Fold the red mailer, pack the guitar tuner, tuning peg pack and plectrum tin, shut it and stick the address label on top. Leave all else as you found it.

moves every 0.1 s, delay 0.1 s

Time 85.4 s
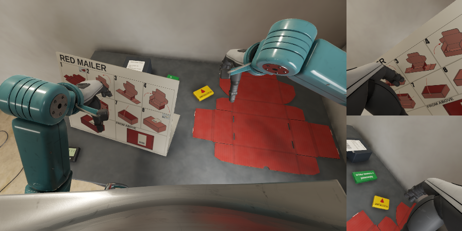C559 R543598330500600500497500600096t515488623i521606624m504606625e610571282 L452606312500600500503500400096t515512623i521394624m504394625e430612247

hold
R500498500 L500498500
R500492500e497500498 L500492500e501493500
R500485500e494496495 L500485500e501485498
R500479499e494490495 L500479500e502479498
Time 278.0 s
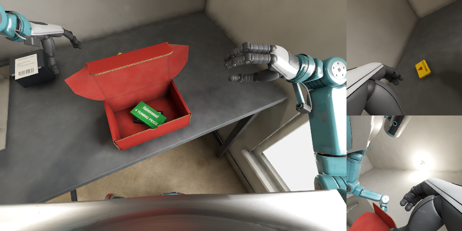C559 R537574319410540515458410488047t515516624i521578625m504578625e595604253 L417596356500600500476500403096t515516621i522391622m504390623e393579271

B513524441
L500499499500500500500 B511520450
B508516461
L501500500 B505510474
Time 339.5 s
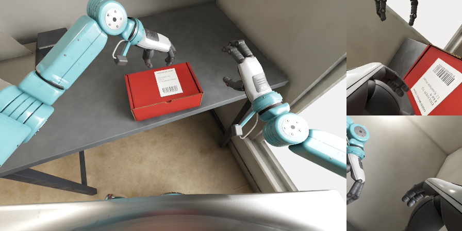C559 R540586336468545583484411542073t515503624i521591625m504591625e621585246 L488600353498598522404505473048t513486625i521423626m504423626e417577290

L467482473
L466481472
L466481472
L468483475
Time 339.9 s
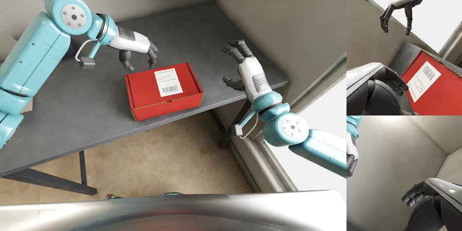C559 R540586336468545583484411542073t515503624i521591625m504591625e621585246 L474592342499598522404505473047t515485624i521422626m504422626e403577282

L480490484
hold
hold
hold
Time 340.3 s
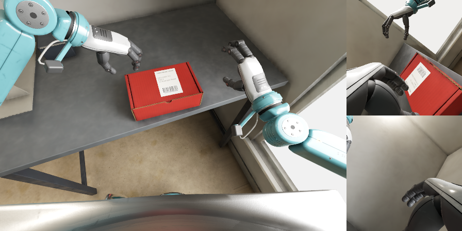C559 R540586336468545583484411542073t515503624i521591625m504591625e621585246 L467588336499598522404505473047t515485624i521422626m504422626e399576279

L500499500
R500497500e497501496 L500497500e499496499
R500493500e494502491 L500492500e499491498
R500488499e492499488 L500487500e500486497
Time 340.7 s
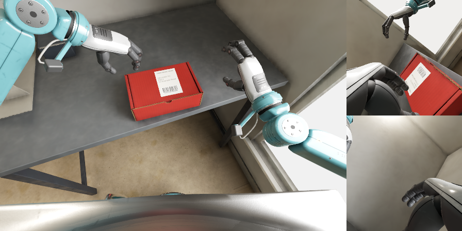C559 R540586336468545583484411542073t515503624i521591625m504591625e619586244 L467588336499598521404505473047t515485624i521422626m504422626e399574279

R500483499e491495488 L500483500e500481497
R500478500e491492489 L500479500e501478497
R500475500e491490491 L500475500501500500500e501476498
R500474500e492488492 L500474500e501476499
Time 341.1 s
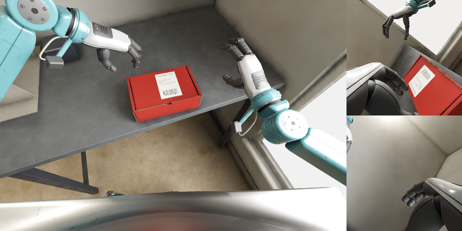C559 R540585338468545583484411542073t515503624i521591625m504591625e616590242 L467587339499598521404505473047t515485624i521422626m504422626e399573281

R500477500e493487493 L500477500e501477498
R500479500e493486494 L500479500e501478498
R500480500e494486494 L500480500e501478498
R500480500e493486494 L500481500e501479498
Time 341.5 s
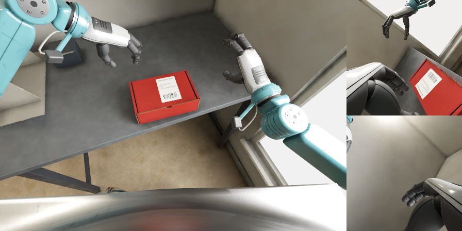C559 R540584341468545583484411542073t515503624i521591625m504591625e613593242 L467586341499598522404505473047t515485624i521422626m504422626e399572283

R500480500e494485495 L500480500e502479498
R500480500e494485495 L500480500e502479498
R500481500e494485495 L500481500e501479498
R500482500e494485495 L500482500e501479498
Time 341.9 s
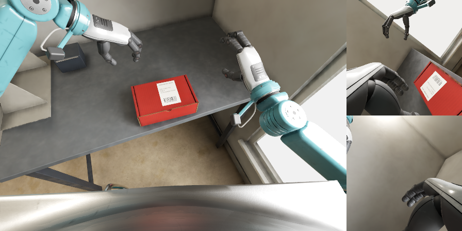C559 R540584343468545583484411542073t515503624i521591625m504591625e610596242 L467586343499598522404505473047t515485624i521422626m504422626e400572284

R500480500e494484496 L500480500e501478498
R500478500e494483496 L500478500e501478499
R500480500e494484496 L500479500e501478498
R500480500e494484496 L500480500e501479498
